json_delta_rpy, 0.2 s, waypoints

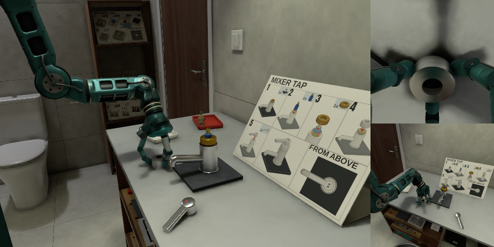R 373 -163 839, 0 0 -100, 14 99 0, 48, tips 0 -33 152, 28 16 152, -28 16 152. Camera -126 -830 1229, 65 70 -31, 72 -69 -4

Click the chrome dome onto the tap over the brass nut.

{"arm": {"grip": 0.22, "thumb": {"thumb_x": 0.0, "thumb_y": 21.4, "thumb_z": -8.5}, "index": {"index_x": -25.8, "index_y": -14.9, "index_z": -12.9}, "middle": {"middle_x": 26.4, "middle_y": -15.0, "middle_z": -13.4}}}
